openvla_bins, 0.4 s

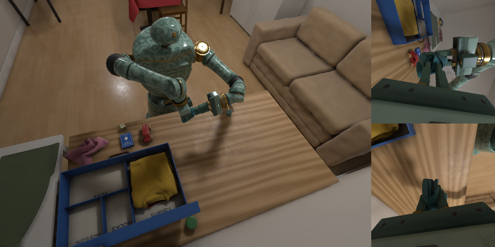R 4 -38 830, 21 47 86, -31 -80 52, 17. L 53 -62 822, -93 36 2, -29 -71 -64, 14. Base. Camera 1677, 4 -54 -84

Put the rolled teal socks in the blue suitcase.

128 128 128 128 128 128 34 148 121 128 128 128 128 31 128 128 128
